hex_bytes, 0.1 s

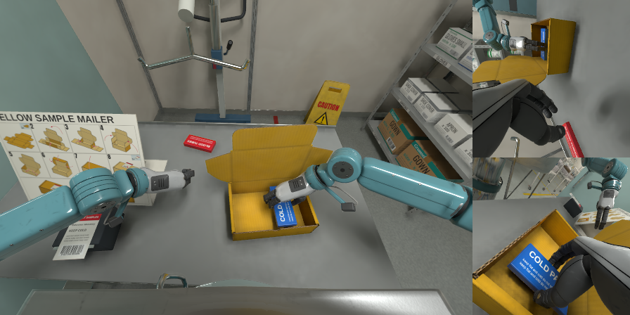R 145 542 241, 0 100 8, -100 0 -9, 53, tips 15 13 124, 20 81 125, 5 82 125. L -175 468 298, -9 70 70, -100 -6 -7, 26, tips 15 -26 124, 21 -67 125, 4 -67 125. Base. Head 0 52. Camera 1452, 0 79 61, 100 0 0

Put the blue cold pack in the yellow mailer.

8057FF85580080080099C7FB7EB80480380D7FF800800800800800800800800800BA0800800800800800800800800800800800800800800
